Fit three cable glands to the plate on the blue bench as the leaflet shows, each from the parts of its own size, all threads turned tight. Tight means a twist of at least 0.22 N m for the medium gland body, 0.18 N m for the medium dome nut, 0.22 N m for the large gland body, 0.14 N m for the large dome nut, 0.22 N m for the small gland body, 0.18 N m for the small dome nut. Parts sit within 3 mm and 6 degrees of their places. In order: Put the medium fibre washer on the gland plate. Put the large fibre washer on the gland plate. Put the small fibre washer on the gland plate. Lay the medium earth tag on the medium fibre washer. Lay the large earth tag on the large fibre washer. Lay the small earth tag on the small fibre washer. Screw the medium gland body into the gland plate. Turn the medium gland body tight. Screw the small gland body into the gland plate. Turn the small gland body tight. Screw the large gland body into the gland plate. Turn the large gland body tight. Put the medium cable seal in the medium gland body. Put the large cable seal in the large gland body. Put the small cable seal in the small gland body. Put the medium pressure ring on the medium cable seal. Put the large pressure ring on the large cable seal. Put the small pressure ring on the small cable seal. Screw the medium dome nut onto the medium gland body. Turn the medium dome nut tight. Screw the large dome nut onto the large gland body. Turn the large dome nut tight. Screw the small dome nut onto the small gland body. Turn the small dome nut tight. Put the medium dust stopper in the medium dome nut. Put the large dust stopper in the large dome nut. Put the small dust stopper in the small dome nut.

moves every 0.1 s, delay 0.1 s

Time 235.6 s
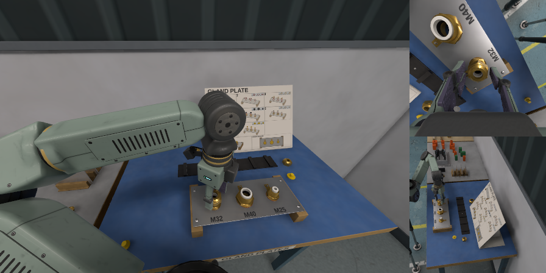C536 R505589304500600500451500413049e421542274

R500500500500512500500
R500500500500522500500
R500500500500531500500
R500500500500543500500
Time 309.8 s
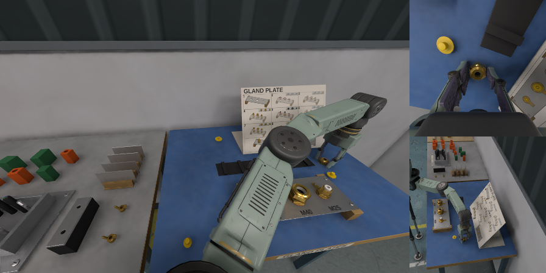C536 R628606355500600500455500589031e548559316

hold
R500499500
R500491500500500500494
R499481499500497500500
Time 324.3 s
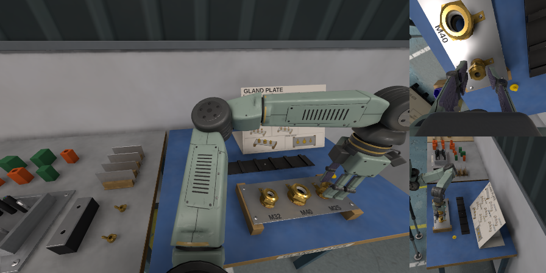C536 R592589311500600500503500600041e504544327

R500500500500444500500e500499500
R500500500500443500500e501501501
R500500500500443500500e500499500
R500500500500443500500e501505502
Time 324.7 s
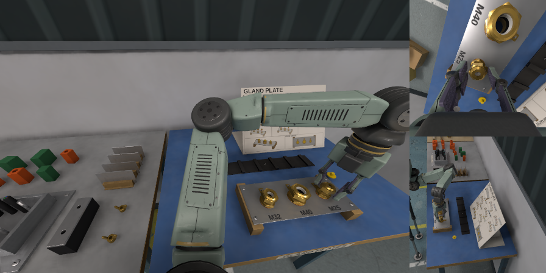C536 R592590311500600500429500571041e504544327

R500500500500444500500e500500500
R500500500500443500500e501503501
R500500500500443500500e499498499
R500500499500442500500e500502501
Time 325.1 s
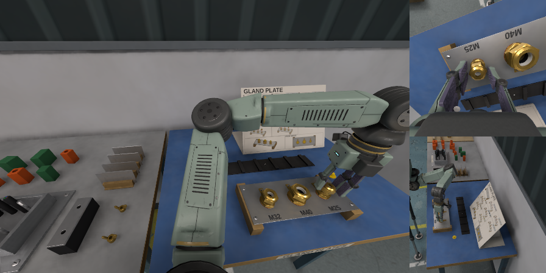C536 R592589311500600500400500497041e504545327

R500500500500447500500e499498499
R500500500500467500500
hold
R500500500500498500500
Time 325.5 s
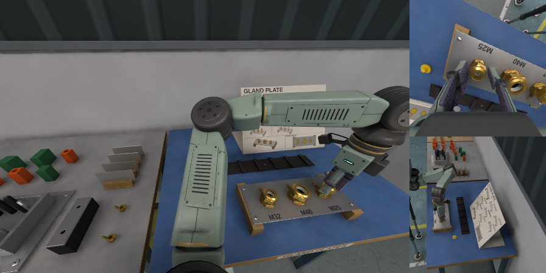C536 R591589311500600500414500449041e504544327

hold
R500500500500501500486
R500500500500506500500
R500500500500512500500
R500500500500522500500
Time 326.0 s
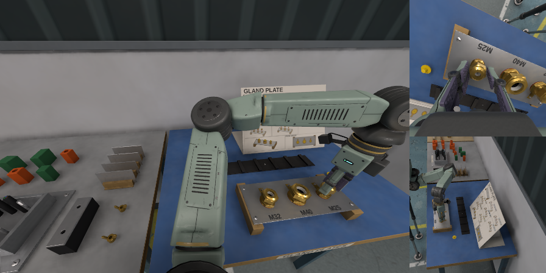C536 R591589311500600500410500456032e504544327

R500500500500532500500
R500500500500543500500
R500500500500550500494e508519507
R500500500500555500500
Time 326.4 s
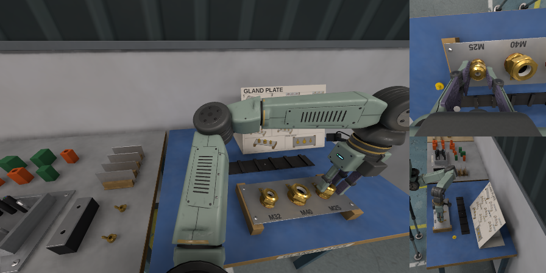C536 R591589311500600500403500522031e506550329

R500500500500557500500e503506502
R500500500500556500500
R500500500500557500500e500500500
R500500500500556500500e500500500
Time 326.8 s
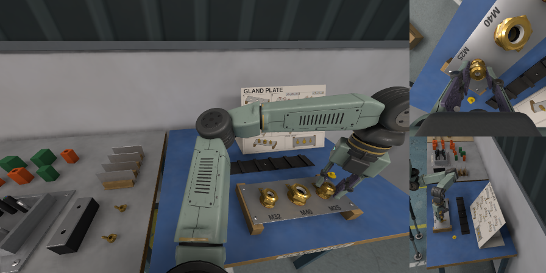C536 R591589311500600500441500581031e507553330

R500500500500556500500e501501500
R500500500500556500500e500500500
R500500500500556500500
R500500500500556500500e499499500
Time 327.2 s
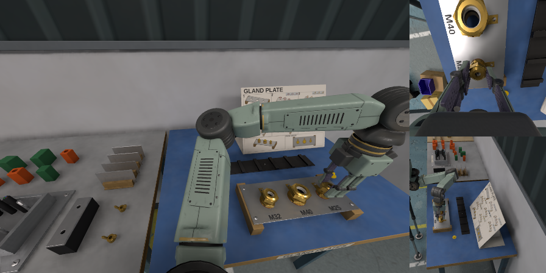C536 R592590311500600500517500598031e507554331

R500500500500557500500e500500500
R500500500500556500500e499497499
R500500500500556500500e500500500
R500500500501557500500e500502501
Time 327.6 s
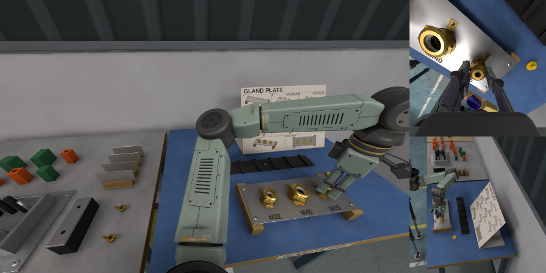C536 R591590311500600500584500555031e507553330

R500500500500557500500e500500500
R500500500500557500500e499500500
R500500500500556500500e498497499
R501500500500556500500
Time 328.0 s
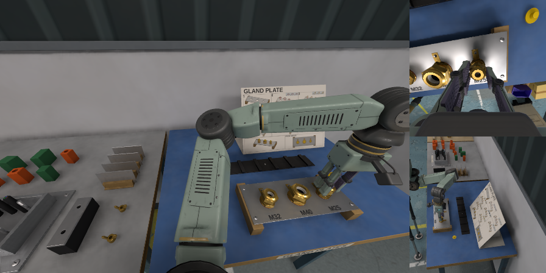C536 R591590311500600500597500476031e507553330

R501500500500556500500e499497499
R501500500500558500500
R500500500500557499500e498499500
R500500500500558499500e499499500
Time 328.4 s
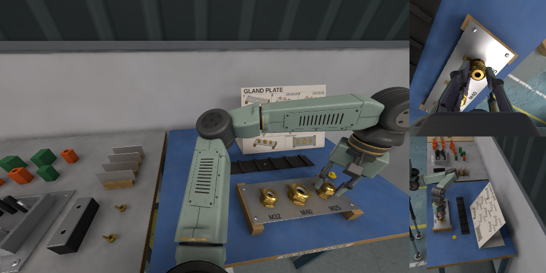C536 R591590311500600500550500413031e507554331

R501500500500553500500
R501500500500534500500
hold
hold
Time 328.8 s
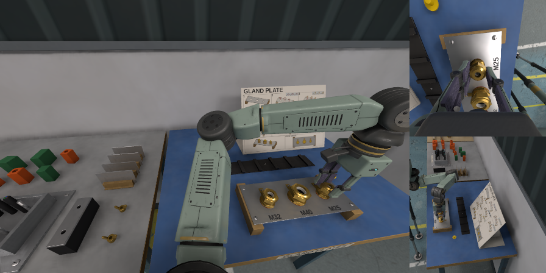C536 R591590311500600500501500400031e508555331

hold
R501500500500494499510
R501500500500487499500
R500500500500478500500
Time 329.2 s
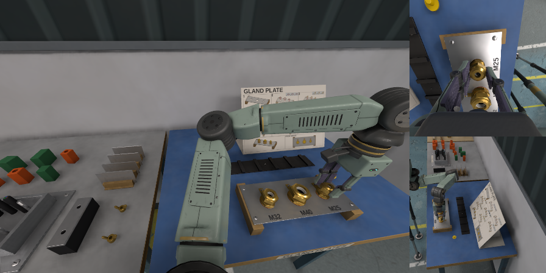C536 R592590311500600500509500400037e507555331

R499500500500468500500
R500500500500457500500
R500499500500448500500
R500499500500445500500
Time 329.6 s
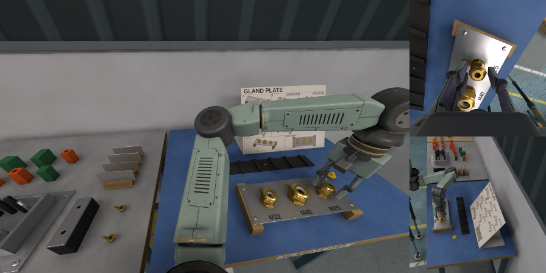C536 R592590311500600500562500421041e506549329

R500500500500443500500
R500500500500443500500e497491496
R500500500500444499500e498498499
R500500500500443499500e499502501
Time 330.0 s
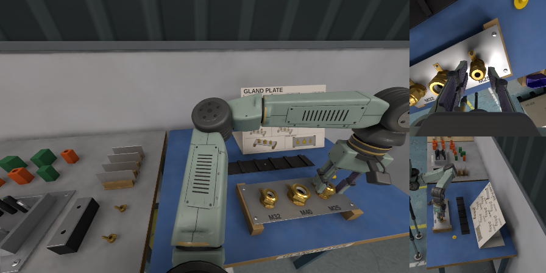C536 R592590311500600500600500491041e504545327

R500500500500442500500e499498499
R500500500499444500500e501501500
R500500500500444500500e500499500
R500500500500443500500e500501501
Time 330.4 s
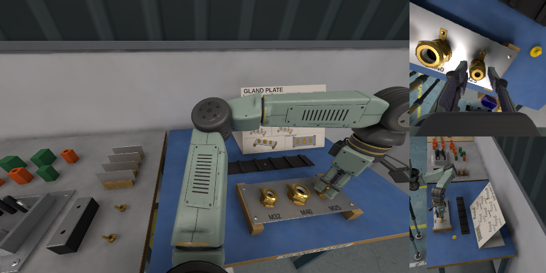C536 R591590311500600500574500567041e504545327

R500500500500444500500e500498499
R500500500500443500500e500501500
R500500500500443500500e499498499
R500500500500444500500e500501501
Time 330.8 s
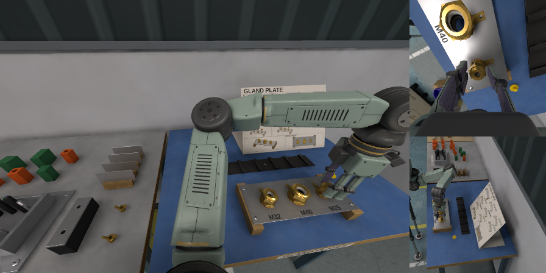C536 R592590311500600500503500600041e504544327

R500500500500443500500e499499500
R500500500500443500500e500502501
R500500500500443500500e499499499
R500500500500444500500e500501500
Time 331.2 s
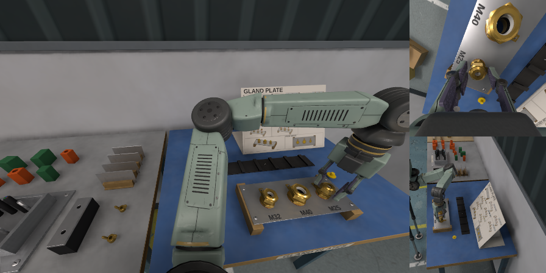C536 R592590311500600500429500570041e504544327

R500500500500444500500e499498499
R500500500500443500500e500501501
R500500500500443500500e501504502
R500500500500443500500e501503501
